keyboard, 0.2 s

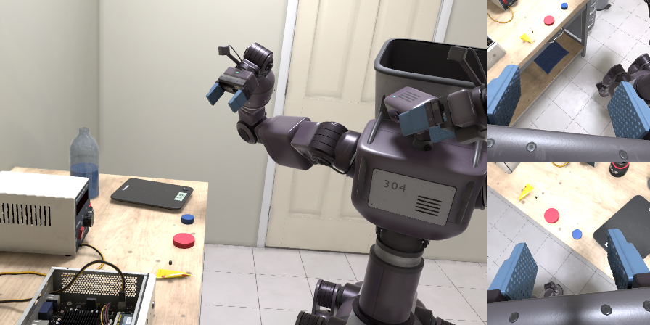R -29 278 1260, -51 66 -55, -74 0 68, 76. L 341 187 804, -61 55 58, 77 23 60, 94. Camera 1516, 4 34 94, 99 -10 0

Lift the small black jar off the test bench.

R> a29 f19 s9 i1 l2 x4 L> a9 f22 w2 i3 j2
